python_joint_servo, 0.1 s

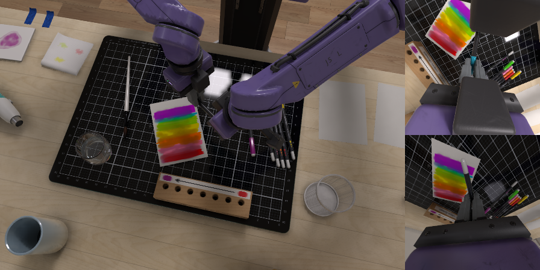R joints 130 26 55 103 -37 -72 24, 487 -58 877, 8 13 -99, -83 55 0, 8. L joints 123 11 50 74 -4 -83 -62, 534 14 878, -18 -27 -95, -83 55 0, 11. Torso joints 601. Base. Camera 791 46 1499, -33 -10 -94, -24 97 -2
right.servo_j([2.275, 0.449, 0.959, 1.801, -0.644, -1.265, 0.419])
right.gripper.move(0.008)
left.servo_j([2.144, 0.199, 0.866, 1.296, -0.077, -1.446, -1.081])
left.gripper.move(0.011)
torso.move(0.601)
base.move(0.000, 0.000, 0.000)

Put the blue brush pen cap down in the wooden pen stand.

right.servo_j([2.264, 0.426, 0.965, 1.774, -0.642, -1.258, 0.417])
right.gripper.move(0.000)
left.servo_j([2.141, 0.199, 0.872, 1.297, -0.069, -1.445, -1.083])
left.gripper.move(0.000)
